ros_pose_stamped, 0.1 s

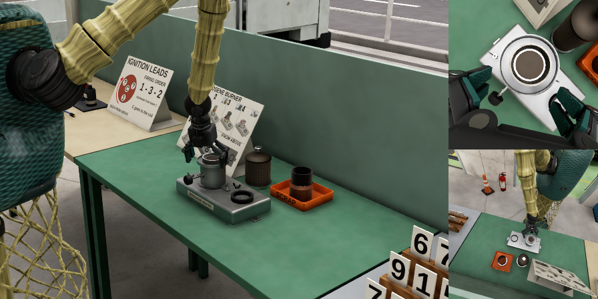R 582 -287 150, 27 8 -96, 29 -96 0, 112. Base. Camera -747 -1468 909, 71 59 -37, 64 -77 0
pose: {position: {x: 0.5825, y: -0.2869, z: 0.1499}, orientation: {x: -0.979, y: -0.144, z: -0.141, w: 0.022}}
gripper: {position: 0.1120}
base: {forward: 0.0000, left: 0.0000, turn_left: 0.000}

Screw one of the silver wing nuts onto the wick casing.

pose: {position: {x: 0.5797, y: -0.2810, z: 0.1535}, orientation: {x: -0.985, y: -0.110, z: -0.135, w: 0.016}}
